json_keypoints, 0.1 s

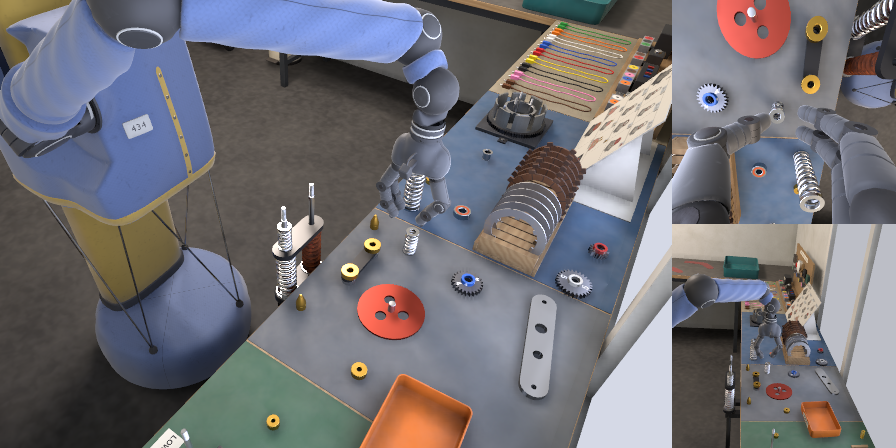R 820 64 123, -2 -3 -100, -100 3 2, 34, tips 0 -29 176, 15 27 178, -15 28 178. Base. Camera 1089 -664 782, -38 63 -68, 84 54 3
{"arm": {"points": [822.9, 67.7, 243.1, 847.1, 63.7, 122.7, 793.5, 65.2, 123.8], "thumb": [0.0, -28.8, 176.3], "index": [15.2, 27.1, 177.7], "middle": [-15.2, 27.5, 178.0]}, "base": [0.0, 0.0, 0.000]}

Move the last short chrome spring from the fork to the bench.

{"arm": {"points": [792.1, 37.0, 270.0, 816.3, 33.1, 149.5, 762.0, 34.5, 150.8], "thumb": [0.0, -28.9, 176.3], "index": [15.2, 27.3, 177.6], "middle": [-15.2, 27.6, 177.9]}, "base": [0.1, 0.0, 0.001]}
